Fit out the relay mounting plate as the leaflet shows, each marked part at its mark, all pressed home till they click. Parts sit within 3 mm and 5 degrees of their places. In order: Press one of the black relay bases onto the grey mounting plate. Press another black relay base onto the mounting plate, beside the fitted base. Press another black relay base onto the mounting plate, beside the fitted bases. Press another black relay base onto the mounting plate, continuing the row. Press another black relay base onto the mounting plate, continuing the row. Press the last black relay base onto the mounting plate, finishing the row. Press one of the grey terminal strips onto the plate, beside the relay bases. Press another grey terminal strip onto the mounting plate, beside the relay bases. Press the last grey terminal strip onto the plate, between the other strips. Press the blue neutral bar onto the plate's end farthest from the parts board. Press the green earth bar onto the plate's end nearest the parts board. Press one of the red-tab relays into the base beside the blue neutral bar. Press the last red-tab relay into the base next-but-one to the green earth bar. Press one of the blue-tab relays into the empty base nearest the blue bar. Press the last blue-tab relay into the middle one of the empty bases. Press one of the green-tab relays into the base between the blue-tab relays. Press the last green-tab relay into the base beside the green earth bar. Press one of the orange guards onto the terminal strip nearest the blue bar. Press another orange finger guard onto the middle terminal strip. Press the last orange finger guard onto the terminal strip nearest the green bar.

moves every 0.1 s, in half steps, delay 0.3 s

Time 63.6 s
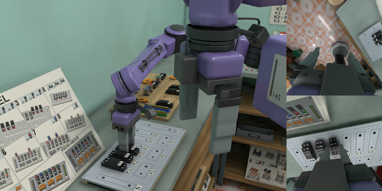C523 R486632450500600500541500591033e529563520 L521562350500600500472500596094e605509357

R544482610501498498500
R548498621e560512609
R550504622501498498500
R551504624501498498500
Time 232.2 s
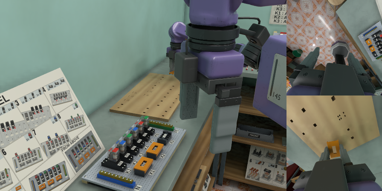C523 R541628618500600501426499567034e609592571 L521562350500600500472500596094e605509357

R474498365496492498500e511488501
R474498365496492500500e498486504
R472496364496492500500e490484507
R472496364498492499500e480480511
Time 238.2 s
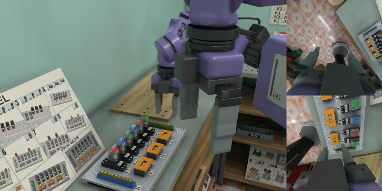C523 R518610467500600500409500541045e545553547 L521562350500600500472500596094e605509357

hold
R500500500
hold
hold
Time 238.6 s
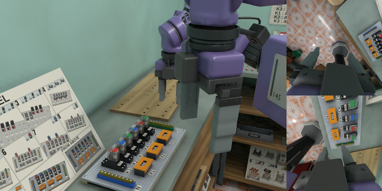C523 R521602468500600500409500541045e547549548 L521562350500600500472500596094e605509357

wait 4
R503500499
hold
hold
hold
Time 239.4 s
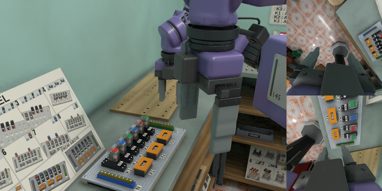C523 R521602468500600500409500541045e547549548 L521562350500600500472500596094e605509357

hold
hold
hold
hold
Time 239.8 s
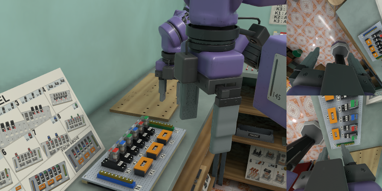C523 R521602468500600500409500541045e547549548 L521562350500600500472500596094e605509357

hold
hold
hold
hold
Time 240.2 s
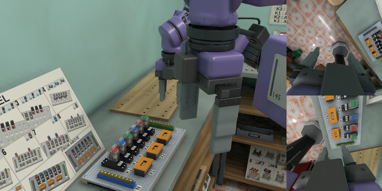C523 R521602468500600500409500541045e547549548 L521562350500600500472500596094e605509357

hold
hold
hold
hold
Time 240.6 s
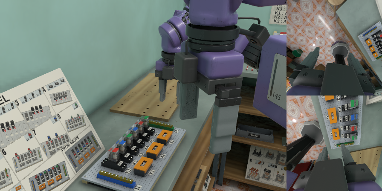C523 R521602468500600500409500541045e547549548 L521562350500600500472500596094e605509357

done
